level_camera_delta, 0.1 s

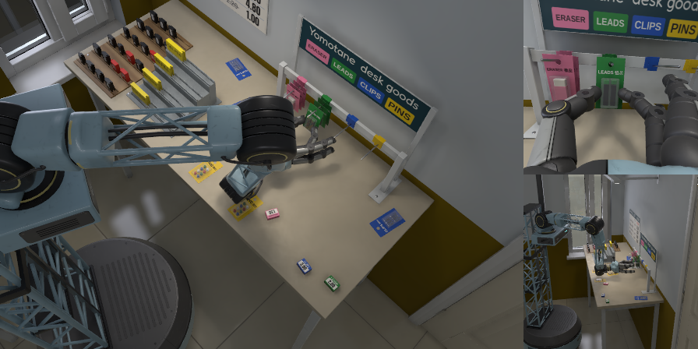R 180 1116 818, 73 -14 67, 67 -1 -74, 28, tips 0 -28 176, 30 95 176, 0 23 178, -30 95 176. Base. Camera 2087, 3 86 50, 100 -4 0

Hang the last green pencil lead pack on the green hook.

R500500500500500500498t500499500i500501500m500501500 B500500500
